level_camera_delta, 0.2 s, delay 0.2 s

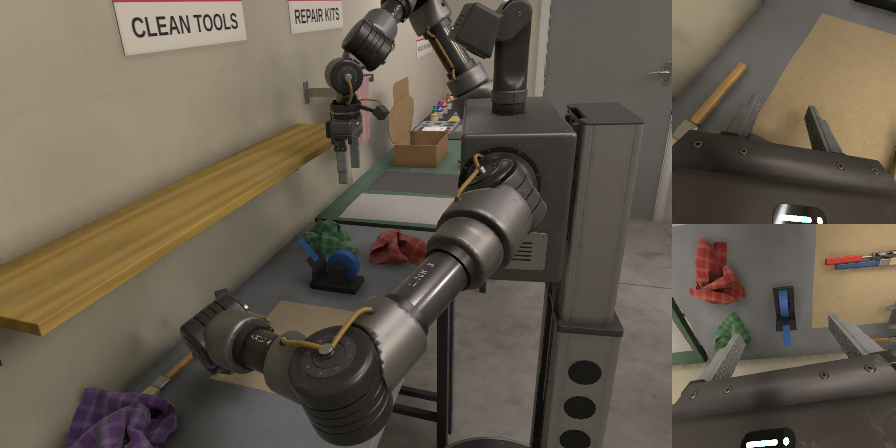R 7 324 1097, 0 100 0, -25 0 -97, 110. L -241 587 807, -10 63 77, 98 20 -4, 59. Base. Camera 637, -3 38 92, 100 8 0

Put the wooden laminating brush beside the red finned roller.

R500500500 L443504510500499500500
